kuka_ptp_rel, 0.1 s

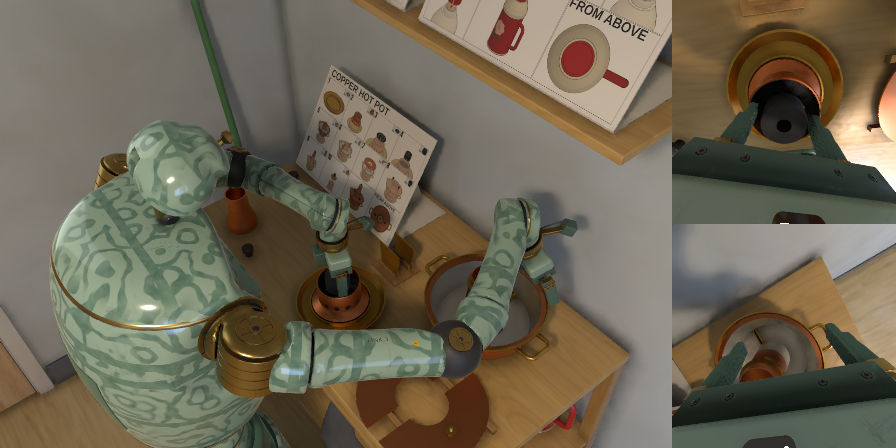R joints 82 33 -67 67 89 -100 -102, 670 -286 196, 33 -10 -94, -28 -96 0, 110. L joints 66 20 -79 106 102 -121 103, 402 41 91, 1 1 -100, -34 -94 -1, 70. Torso joints 311. Base. Camera -120 -834 1309, 36 60 -72, 81 -58 -7

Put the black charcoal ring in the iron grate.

L: PTP_REL {A1 0.41, A2 0.02, A3 -0.09, A4 0.25, A5 0.51, A6 -0.15, A7 0.39}
L: GRIP(70.4)
